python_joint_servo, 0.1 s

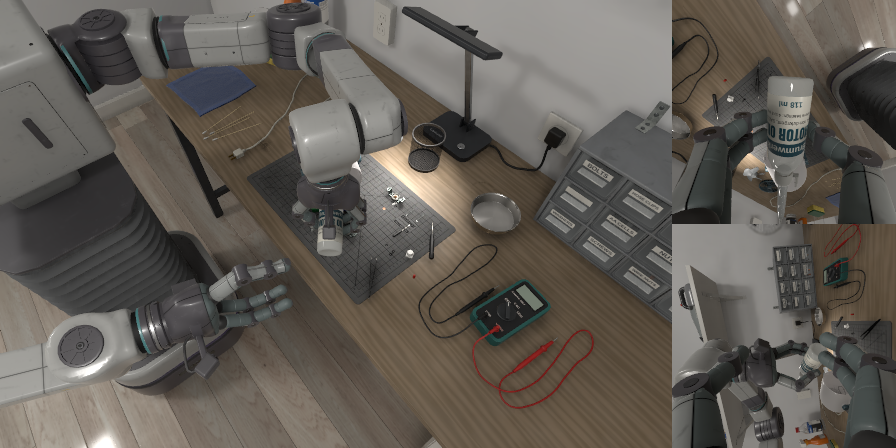R joints 94 15 -96 85 8 6 -103, 643 250 297, 23 96 -13, -8 -11 -99, 77, tips 0 -48 146, 12 47 147, -12 47 147. L joints 98 62 -72 86 -96 112 -108, 568 397 227, -11 10 -99, -64 -77 -1, 36, tips 0 30 145, 12 -23 146, -12 -23 146. Torso joints 177. Camera 896 172 801, -46 33 -82, 61 79 -3
right.servo_j([1.644, 0.268, -1.678, 1.485, 0.139, 0.105, -1.801])
right.gripper.move(0.077)
right.move_thumb(0.000, -0.048, 0.146)
right.move_index(0.012, 0.047, 0.147)
right.move_middle(-0.012, 0.047, 0.147)
left.servo_j([1.716, 1.080, -1.262, 1.494, -1.683, 1.954, -1.883])
left.gripper.move(0.036)
left.move_thumb(0.000, 0.030, 0.145)
left.move_index(0.012, -0.023, 0.146)
left.move_middle(-0.012, -0.023, 0.146)
torso.move(0.177)

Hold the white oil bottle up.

right.servo_j([1.596, 0.260, -1.644, 1.439, 0.139, 0.297, -1.854])
left.servo_j([1.835, 1.097, -1.366, 1.562, -1.622, 1.985, -1.910])
left.gripper.move(0.021)
left.move_thumb(0.000, 0.017, 0.141)
left.move_index(0.012, -0.014, 0.143)
left.move_middle(-0.012, -0.014, 0.143)
